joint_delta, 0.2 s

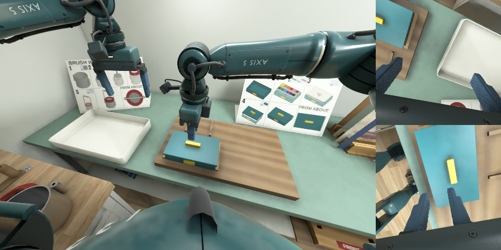R joints 110 14 -97 100 -71 85 4, 388 12 193, 0 -1 -100, 98 -17 0, 30. L joints 122 45 -103 96 -66 98 -130, 454 220 288, 0 0 -100, 0 100 0, 110. Torso joints 408. Base. Camera 111 6 481, 73 6 -68, 8 -100 0

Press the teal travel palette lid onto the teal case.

R505501506506507505506500 L500500500501500500500500 B500500500
